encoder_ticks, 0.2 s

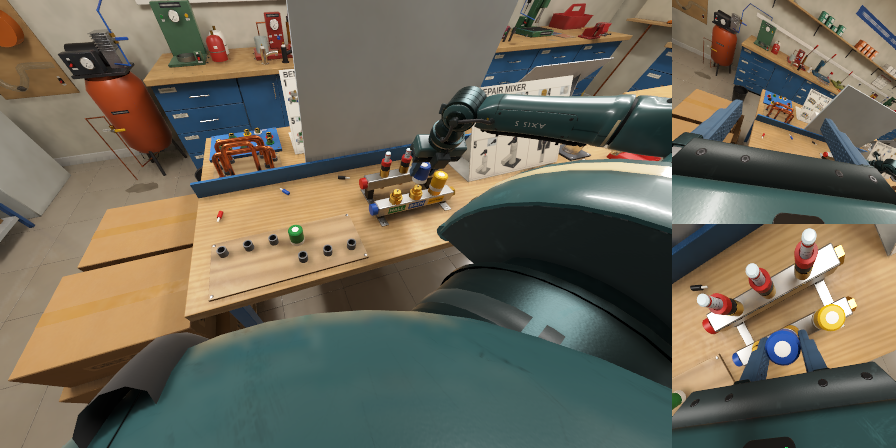R joints 60 100 -71 112 -105 64 50, 376 -535 143, 30 -19 -93, -53 -84 0, 39. L joints 69 45 -8 137 67 -96 -127, 406 194 510, 88 -42 -23, -36 -90 25, 110. Torso joints 483. Base. Head -35 50. Camera 93 -45 519, 53 -37 -76, -58 -82 0
2733,3191,1245,3319,853,2779,2612,39,2835,2563,1962,3608,2810,958,599,110,483,0,0,2048,1648,2611

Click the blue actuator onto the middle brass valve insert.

2721,3191,1231,3304,848,2754,2611,29,2835,2563,1962,3608,2810,959,599,110,483,0,0,2048,1650,2610
